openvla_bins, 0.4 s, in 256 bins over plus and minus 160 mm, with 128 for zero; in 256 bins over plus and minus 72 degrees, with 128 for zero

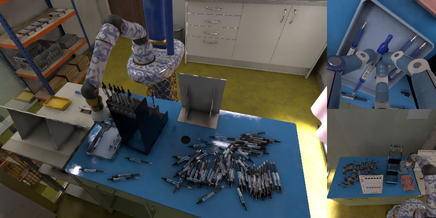R -300 97 1009, 8 69 72, 96 13 -24, 7, tips 0 -18 147, 7 5 147, -6 5 147. Base. Camera 858, -7 -68 -73

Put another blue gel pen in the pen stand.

151 66 92 118 156 129 0 128 128 128 128 128 128 128 128 128 128 128 128
